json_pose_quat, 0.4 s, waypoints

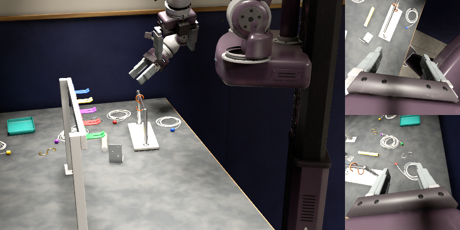R 456 -203 1054, 66 44 -61, 58 -81 5, 64. L 264 118 1235, 12 -41 -90, -82 -56 14, 94. Base. Camera 58 1431 1532, 15 -92 -35, -99 -16 -1
{"right": {"position": [0.456, -0.203, 1.054], "rotation": [0.115, -0.850, -0.286, -0.428], "gripper": 0.064}, "left": {"position": [0.264, 0.118, 1.235], "rotation": [0.161, 0.870, -0.441, 0.153], "gripper": 0.094}, "base": [0.000, 0.000, 0.000]}

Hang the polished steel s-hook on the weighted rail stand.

{"right": {"position": [0.568, -0.142, 0.954], "rotation": [0.079, -0.850, -0.140, -0.501]}, "left": {"position": [0.265, 0.118, 1.234], "rotation": [0.162, 0.869, -0.441, 0.153]}}
